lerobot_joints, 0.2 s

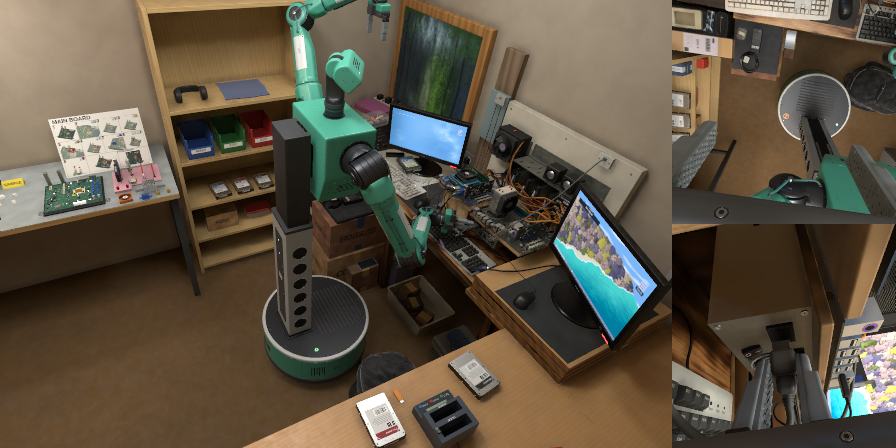R joints 23 21 -54 83 -60 -85 9, 649 -259 887, 77 -64 0, 0 0 100, 19. L joints -5 140 46 87 -34 115 -145, 391 315 1586, 0 0 -100, 0 -100 0, 110. Torso joints 748. Base. Camera -584 -1286 2068, 36 68 -64, 90 -43 5
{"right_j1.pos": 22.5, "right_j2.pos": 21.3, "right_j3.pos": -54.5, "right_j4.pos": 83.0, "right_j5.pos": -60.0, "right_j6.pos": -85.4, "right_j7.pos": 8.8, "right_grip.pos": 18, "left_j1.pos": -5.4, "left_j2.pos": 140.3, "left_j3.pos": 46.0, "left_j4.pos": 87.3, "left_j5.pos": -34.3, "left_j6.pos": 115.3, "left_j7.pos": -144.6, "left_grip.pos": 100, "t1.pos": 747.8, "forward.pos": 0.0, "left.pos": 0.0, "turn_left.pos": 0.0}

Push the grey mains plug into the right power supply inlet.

{"right_j1.pos": 22.5, "right_j2.pos": 21.2, "right_j3.pos": -54.5, "right_j4.pos": 82.9, "right_j5.pos": -60.1, "right_j6.pos": -85.4, "right_j7.pos": 9.0, "right_grip.pos": 0, "left_j1.pos": -5.4, "left_j2.pos": 140.3, "left_j3.pos": 46.0, "left_j4.pos": 87.3, "left_j5.pos": -34.3, "left_j6.pos": 115.3, "left_j7.pos": -144.6, "left_grip.pos": 100, "t1.pos": 747.8, "forward.pos": 0.0, "left.pos": 0.0, "turn_left.pos": 0.0}
